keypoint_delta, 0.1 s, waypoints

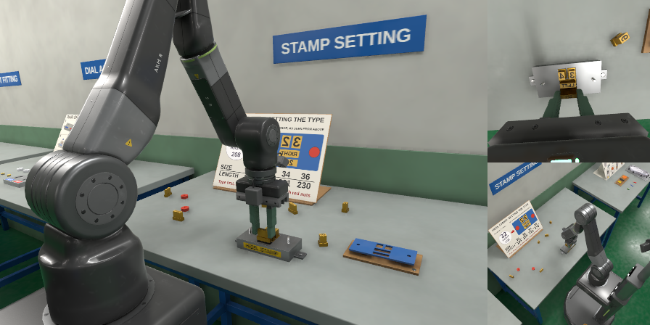R 28 336 686, 0 100 0, 83 0 -55, 30. Base. Camera 392, -1 24 97, 100 5 0

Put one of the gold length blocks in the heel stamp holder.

R500502499509499495492499506 B500499499
